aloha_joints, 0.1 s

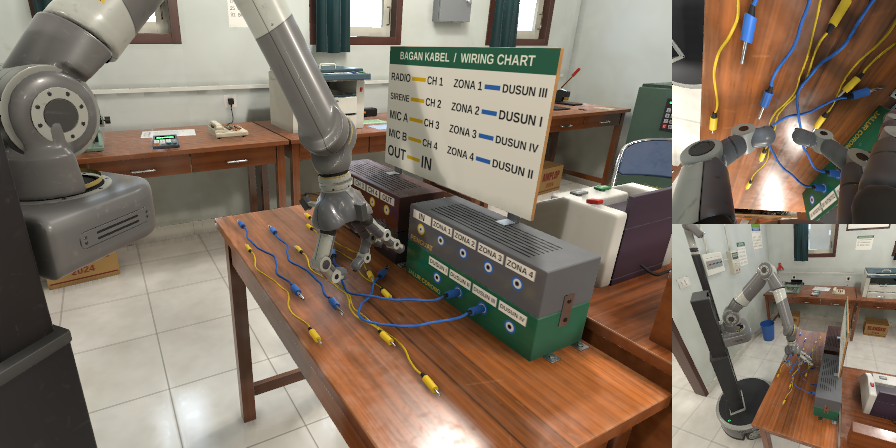R joints 11 41 -34 125 46 23 -69, 392 -321 75, 3 -15 -99, 92 -38 9, 20, tips 0 -23 158, 30 125 157, 0 20 160, -30 123 159. Torso joints 783. Base. Camera -349 -600 494, 86 36 -37, 39 -92 0
[0.184, 0.712, -0.592, 2.179, 0.805, 0.396, -1.197, 0.13, 0.000, -0.023, 0.158, 0.030, 0.125, 0.157, 0.000, 0.020, 0.160, -0.030, 0.123, 0.159, 0.783, 0.000, 0.000, 0.000]

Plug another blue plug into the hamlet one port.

[0.054, 0.778, -0.669, 2.187, 0.844, 0.442, -0.963, 0.13, 0.000, -0.022, 0.158, 0.030, 0.124, 0.157, 0.000, 0.020, 0.160, -0.030, 0.125, 0.156, 0.782, 0.000, 0.000, 0.000]
